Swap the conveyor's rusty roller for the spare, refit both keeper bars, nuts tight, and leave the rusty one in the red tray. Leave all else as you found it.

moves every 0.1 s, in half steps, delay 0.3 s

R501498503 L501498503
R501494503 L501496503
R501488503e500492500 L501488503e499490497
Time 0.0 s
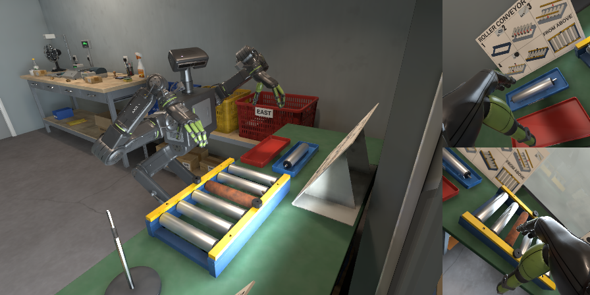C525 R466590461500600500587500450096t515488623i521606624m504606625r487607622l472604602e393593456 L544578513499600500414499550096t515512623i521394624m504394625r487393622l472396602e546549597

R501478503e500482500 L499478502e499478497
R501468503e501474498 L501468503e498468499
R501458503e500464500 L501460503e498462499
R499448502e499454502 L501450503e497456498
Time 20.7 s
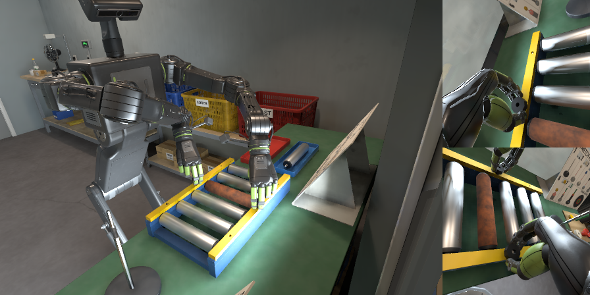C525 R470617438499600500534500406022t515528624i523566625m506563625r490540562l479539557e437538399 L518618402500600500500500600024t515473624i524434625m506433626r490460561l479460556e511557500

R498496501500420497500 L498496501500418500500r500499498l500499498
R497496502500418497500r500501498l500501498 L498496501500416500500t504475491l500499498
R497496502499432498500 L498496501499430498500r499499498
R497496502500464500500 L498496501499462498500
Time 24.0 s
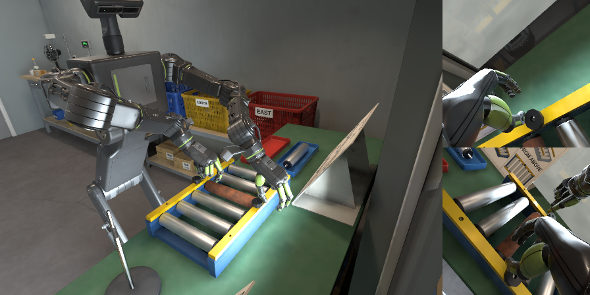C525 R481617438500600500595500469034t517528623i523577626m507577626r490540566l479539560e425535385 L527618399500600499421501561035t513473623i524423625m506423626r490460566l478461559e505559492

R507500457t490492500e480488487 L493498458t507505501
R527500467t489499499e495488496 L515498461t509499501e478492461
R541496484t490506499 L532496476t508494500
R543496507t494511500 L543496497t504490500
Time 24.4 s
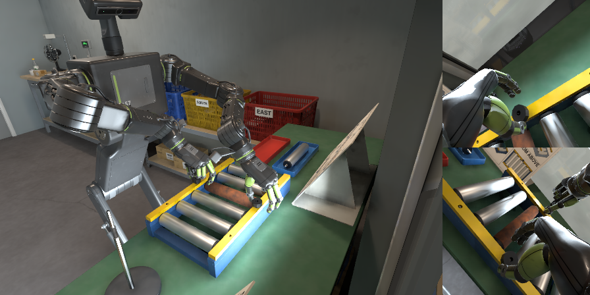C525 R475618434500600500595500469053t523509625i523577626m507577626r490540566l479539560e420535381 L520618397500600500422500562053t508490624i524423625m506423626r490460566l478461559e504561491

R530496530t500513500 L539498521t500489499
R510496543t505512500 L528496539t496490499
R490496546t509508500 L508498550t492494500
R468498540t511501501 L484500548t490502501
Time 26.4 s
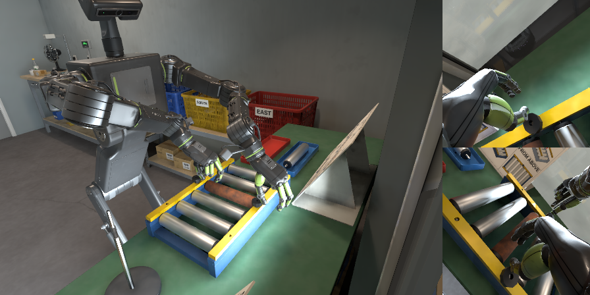C525 R481616437500600500595499469029t512533621i523577626m507577626r490540566l479539560e425533385 L527616399500600499421501561028t521466621i524423625m506423626r490460566l478461559e506559492

R500504454t495481502 L487500457t504515501
R525504461t491487501 L511498459t509507501
R540500480t489499500 L529498473t511498502
R542498503t490509500 L541498494t510490501
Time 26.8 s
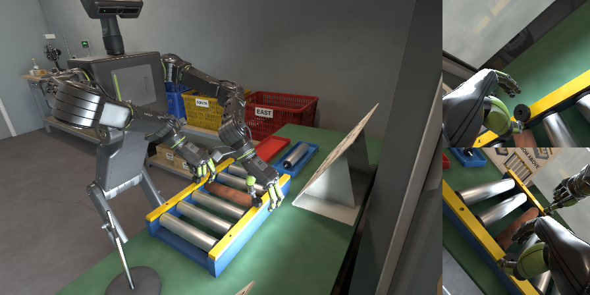C525 R475616436500600500595500469048t530514624i523577626m507577626r490540566l479539560e421533382 L520617398500600500421500562052t503489623i524423625m506423626r490460566l478461559e504560491

R536498520t490518500e529502525 L541500517t505485501
R526496533t493525500e531504527 L534500537t499482500
R509496538t502528500e522506519 L517500548t494482500
R491496535t512529500e509504505 L499498548t491487500
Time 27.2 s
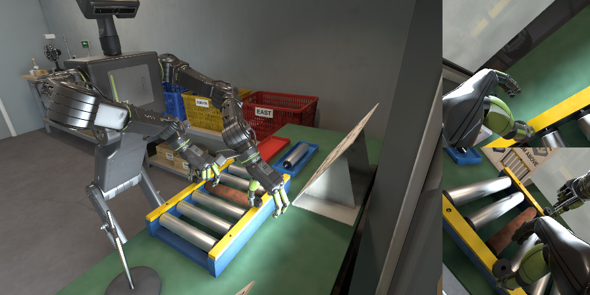C525 R479617432498600501595502469069t514494623i523577626m507577626r490540566l479539560e420533382 L524617392500600499422500562061t521499624i524423625m506423626r490460566l478461559e500559485

R477494523t519530500 L485500539t485491500
R474494505t522529499 L479500521t482495500
R481494485t521527497 L481500505t479499500
R497494470t516524496 L491498484t479500499
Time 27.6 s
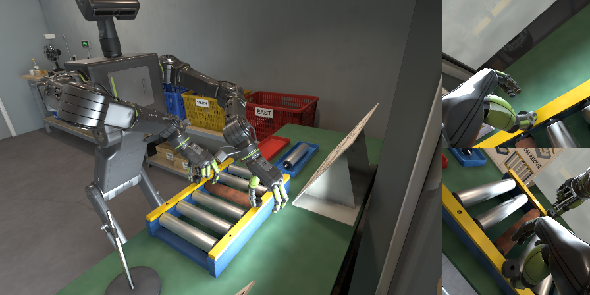C525 R478617436499600500595501469058t496504621i523577626m507577626r490540566l479539560e424534385 L524617397499600498421500562045t533482624i524423625m506423626r490460566l478461559e505560491

R519496465t511521496 L507500472t479498498
R540494470e496486498 L524500469t483496497
R552494483t501524496 L541498481
R556494508t503528496 L553498500t492488498
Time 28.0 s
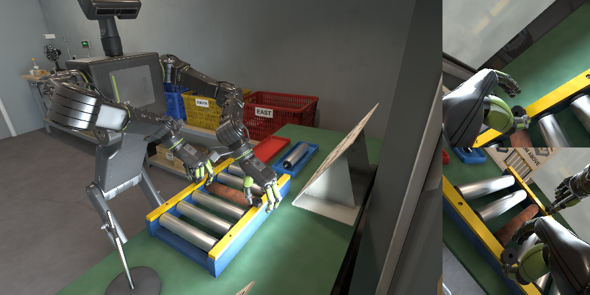C525 R473617434499600500595501470047t521515624i523577626m507577626r490540566l479539560e420534381 L519617397500600499421500562046t516484624i524423625m506423626r490460566l478461559e504561490

R538498534t505516498 L554498524t493487498
R510498543t497492503 L539498548t490488498
R485494539t494482504 L503498553t493499499e532500541
R465494529t495483503e504504505 L474494538t506506502
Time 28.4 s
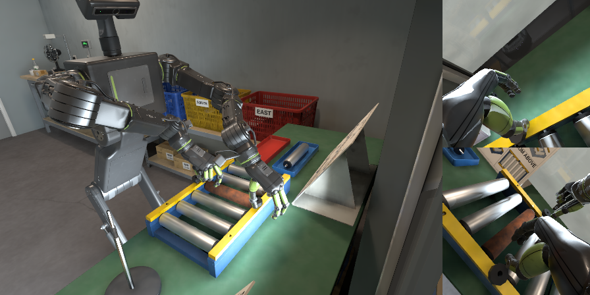C525 R482617432500600500595500469027t521535620i523577626m507577626r490540566l479539560e421532383 L524617391499600499421500562044t515482624i524423625m506423626r490460566l478461559e500560485

R456496508t497490501e494496495 L460494520t509507502
R459500486t497492501 L460496500t509506502
R463498478t495492500 L464496492t505503501
R465500487t494494500 L464500500t506502501
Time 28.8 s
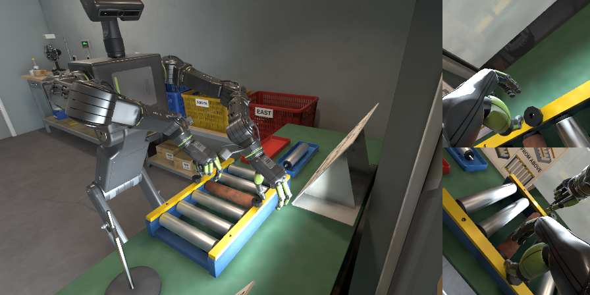C525 R479616440500600500595500469039t519523624i523577626m507577626r490540566l479539560e425534385 L526617401500600499421501562041t508479623i524423625m506423626r490460566l478461559e506560493

R475496497t493498499 L474496509
R487496503t498501500
Rt501502500 Lt499500500
L500498503
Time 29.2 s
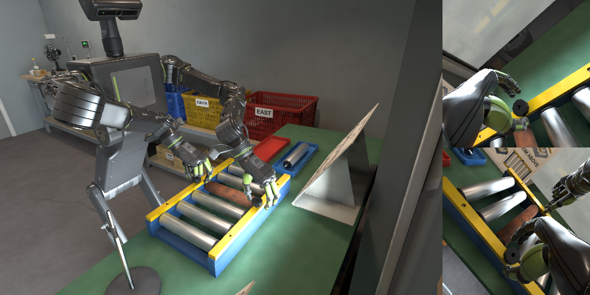C525 R472616437500600500595500468048t515514625i523577626m507577626r490540566l479539560e421533382 L518617401500600499422501562047t515484625i524423625m506423626r490460566l478461559e506560494

hold
Rt501501500
hold
R510500500 L506500495
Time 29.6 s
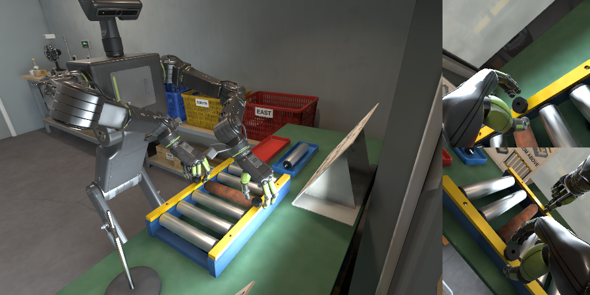C525 R471616437500600500595500469047t514515624i523577626m507577626r490540566l479539560e421533382 L518616402500600499421501562047t515484625i524423625m506423626r490460566l478461559e507561494

R522502496 L515502486
R519502483 L511502474
R515500471 L503498465
R523498467e490488493 L510496464t501497500
R536498475t498508500 L526498468t503493499
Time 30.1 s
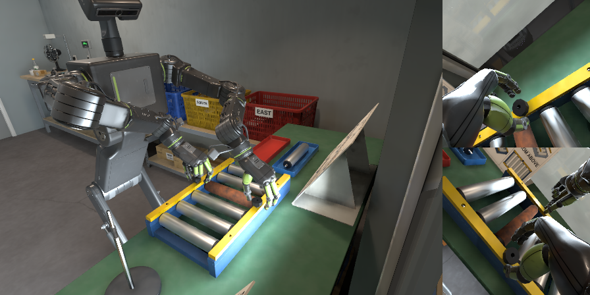C525 R473616436500600500595500469047t515516624i523577626m507577626r490540566l479539560e421533382 L519617400500600500421500562047t515484625i524423625m506423626r490460566l478461559e506561493

R543498497t500511500 L540498487t502490499
R539498521t503512500 L544498509t499490499
R520498540t505510499 L534496532t496492499
R497498548t506505500 L515496546
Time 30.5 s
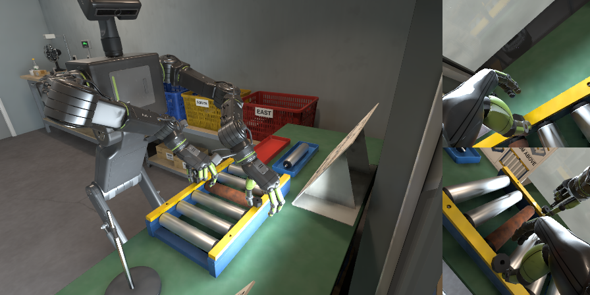C525 R477616431500600500595500469054t512509624i523577626m507577626r490540566l479539560e419532381 L521617393500600500422500562053t517490625i524423625m506423626r490460566l478461559e501560486

R475498539t505500500e513502510 L488498547t494502500
R459498522t503496501 L467498536t497506501
R456498498t500494501 L457498513t499507501e506500508
R460500480t498493500 L458500492t501506501
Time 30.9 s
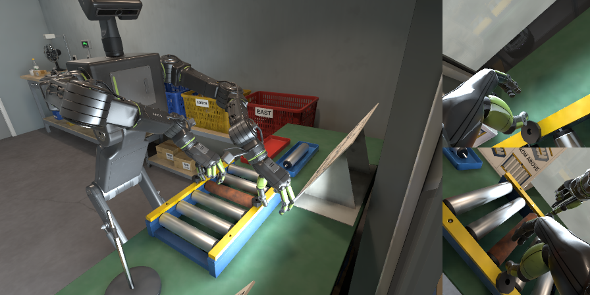C525 R483617435500600500595500469039t514523624i523577626m507577626r490540566l479539560e425533385 L528617395500600499421500562038t518476623i524423625m506423626r490460566l478461559e504560490

R467498480t496495500 L471498472t502504501
R474496492 L488498461t504501501
R484496502t497499500 L510498464t504498500
Rt499500500 L529498475t502496500
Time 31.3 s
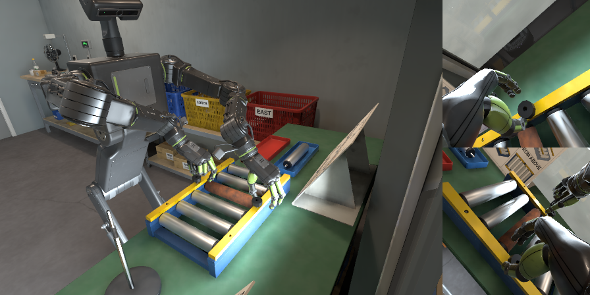C525 R475616438500600500595500469045t519517625i523577626m507577626r490540566l479539560e423533384 L521617401500600499421501562047t511484624i524423625m506423626r490460566l478461559e506560493

R498498504 L538496494t500496500
L540496512t497495500
L530498530t494496499
L517500545t492500499
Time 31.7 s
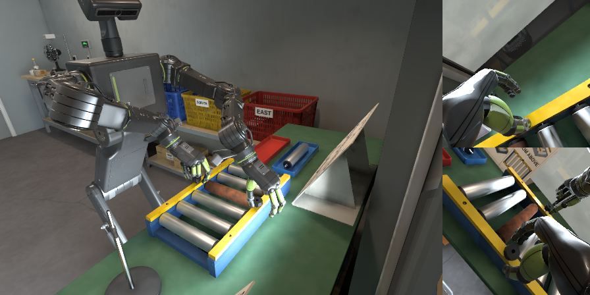C525 R471616437500600500595500469047t515516624i523577626m507577626r490540566l479539560e421533382 L521617393500600500422500562050t517487625i524423625m506423626r490460566l478461559e501560486

L490500546t494506500
L468500534t497509501
L458500514t499508501
L456500496t501505500e496498491
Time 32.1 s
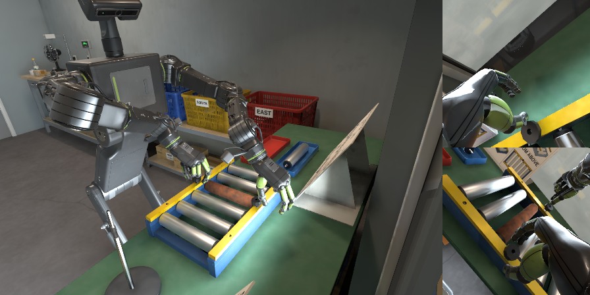C525 R471616437500600500595500469047t515516624i523577626m507577626r490540566l479539560e421533382 L528617396500600500421501562038t515475623i524423625m506423626r490460566l478461559e504560489

L463498498t502503500
L473494511t503500500
L487496515t503498500
hold
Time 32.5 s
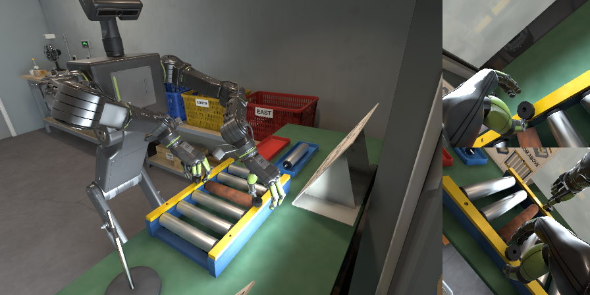C525 R471616437500600500595500469047t515516624i523577626m507577626r490540566l479539560e421533382 L521617400500600499421501562049t511486624i524423625m506423626r490460566l478461559e506561493

Lt501498500
hold
hold
hold
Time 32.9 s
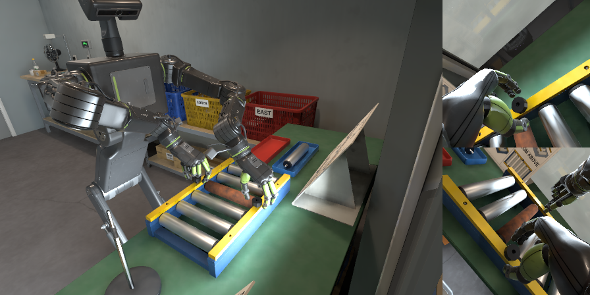C525 R471616437500600500595500469047t515516624i523577626m507577626r490540566l479539560e421533382 L518617402500600499421501562048t514485624i524423625m506423626r490460566l478461559e507561494

Rt500505500i500495500m500494500 Lt500495500i500505500m500505500
hold
Rt500505500i500494500m500494500 Li500505500m500505500
Rt500504500i500494500m500494500 Lt500496500i500505500m500506500
Rt500504500i500494500m500494500 Lt500496500i500505500m500505500
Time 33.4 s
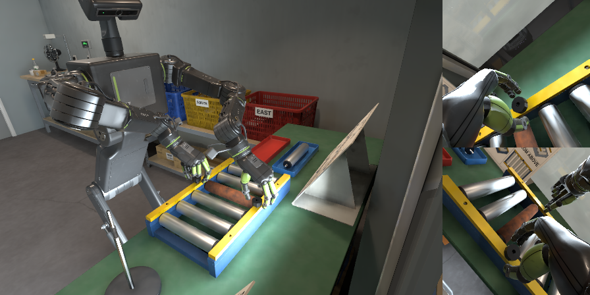C525 R471616437500600500595500469044t515517624i523576626m507576626r490540566l479539560e421533382 L518617402500600499421500562045t515483624i524424625m506424626r490460566l478461559e507561494

Rt500504500i500494500m500494500 Lt500496500i500505500m500506500
Rt500504500i500494500m500494500 Lt500496500i500505500m500506500
Rt500505500i500499500m500494500 Lt500496500i500505500m500506500
Rt500503499i500497499m500498499 Lt500500499i500501500m500502499
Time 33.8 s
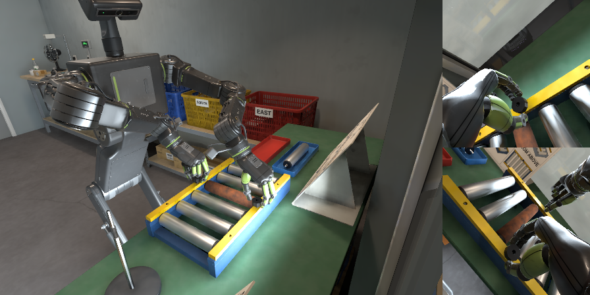C525 R471616437500600500595500469029t515523624i523567626m507567626r490540566l479539560e421533382 L518617402500600499421500562030t515477624i524432625m506432626r490460566l478461559e507561494

Rt500509498i499495498m499496498r500500498l500500498 Lt500494499i500502499m500503498
Rt501514496i499492497m499494496r500500497 Lt501488497i499505498m500506497r500500497l501500498
Ri499492498r500500497l501500497 Lt501484496i499508498m499508497
R498498501500480500500t501514496i499491498m500493497r500500497 L497496502500480500500r500500497l501499497
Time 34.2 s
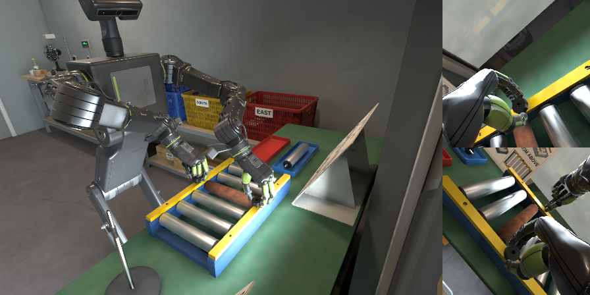C525 R471616437500600500595500469025t515525625i524566626m507564626r490540566l479539560e421533382 L518617401500600499421501562027t515476624i524434626m507435626r490460566l478461559e507561494

R498498501500438500500t501514497r500500497l501501497e465464477 L498496501500438500500t501488497i499507498r500500497
R496496501500406500500m500493498r500500497 L498496501500406500500t500491498i499506498m500507497r500500497l500500498
R494496499502398499500t502515497r500500497l500500498 L497496502500398500500t500490498m500507498r500500497l500500498e435496411
R496494501502412499500t502515496i499490497m500492497r500500497l500500498e485442504 L497496502500412500500t501487497i499506498m500508497r500500497l500500498e438480419
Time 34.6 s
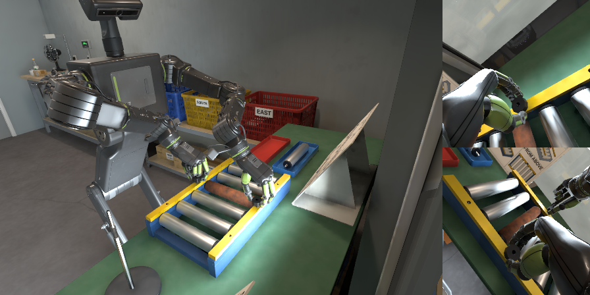C525 R471616437500600500598500480023t515526624i524565626m506563625r490540562l479539556e420533381 L518616402500600499415500552024t515474624i524435625m506435625r490460563l479460557e506561493

R496490501502452499500l500500498 L497490502500452497500t501485496i499507498l500499498
R497488502r500501498l500501498 L498486504r500499498l500499498
L498490504500498500500t500489498i499505499m500506498l500499498
Lt500490498r500499498l500499498
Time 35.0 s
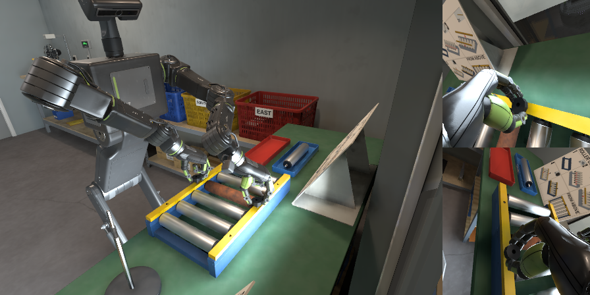C525 R471616437500600499590500544023t515527624i524566626m507564625r491540559l479540553e414521379 L518616401500600499401500489024t515474624i524435625m506435625r490460559l479460554e494560478

Rt502514496i498489497r499501499l500501499 Lr499499499
Lr499499499
R497494502 L498494501
R497486502r500502499 L498486501
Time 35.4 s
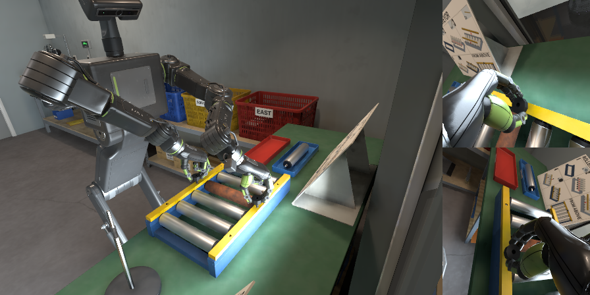C525 R471615437500600500588500547023t515527624i525565626m507564625r491541557l479541552e413518380 L518615402500600500401500486024t515474624i524435625m506435625r490459557l478458552e493558476

R494476499 L499476508r500498499
R490470490 L503468520
R482472476500506500500 L506468538500506500500
R471482459500520500500t503516496i498491497m499493498 L513480563500516500500
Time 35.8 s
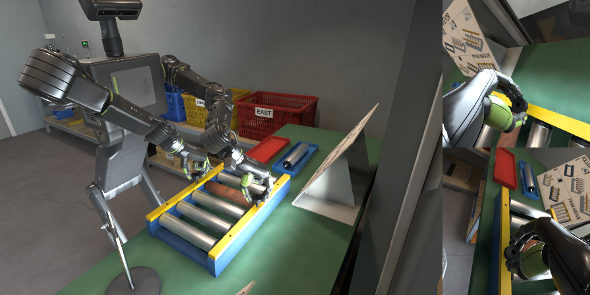C525 R471614437500600500589500546023t515526624i524565626m507563625r490542556l478541551e413517380 L518614401500600500401500486024t515475624i524435625m506435625r490459556l478458551e493558476

R463492445500532500500e424526457 L517492585500524500500t500488498e571500596
R458496442498536501500e410546451 L521498603500530500500t501487497i499506499m500507498
R457498440498536501500e403556456 L520498608501532502500t501485496i499506498m500508497
R457498437500536500500e402554467 L521498613501534502500i499507498
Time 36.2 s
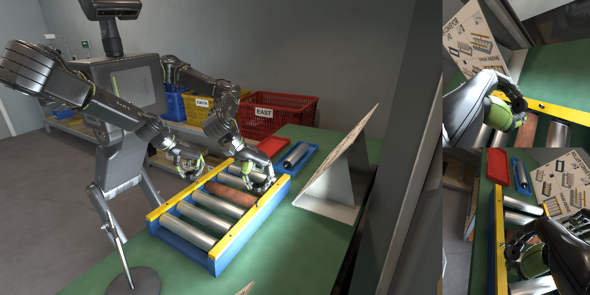C525 R466608430501600500593499537023t516526624i524564625m506563625r490543556l478541551e405513377 L520609411501600499400501494024t515475624i524435625m506435625r490457556l478458551e501557484

R457498437500536500500e401550475 L522498614501534502500t501485496
R457498440498536501500e405550485 L521500613501534502500
R457500437498536501500e412540494 L522500611500534500500
R456500436500536500500e420526504 L522500611500534500500
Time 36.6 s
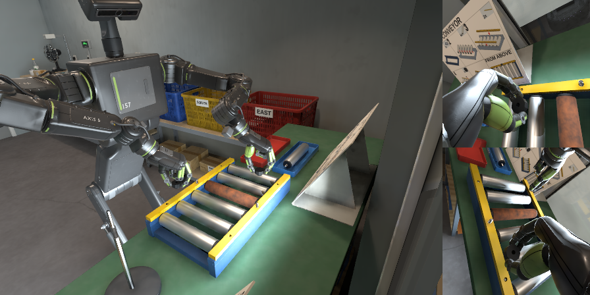C525 R458608418501600500599499514023t516526624i524564625m506562625r490543556l478541551e384524368 L524608431501600499401501515024t515474624i523435625m507435626r490457556l478458551e515556511

R456498436500536500500 L521502610503532500500
R457498437498536501500 L520510605503532500500
R457498437498538501500 L518528589500530500500
R457500437500538500500 L511556554500522500500t501487496i499506498
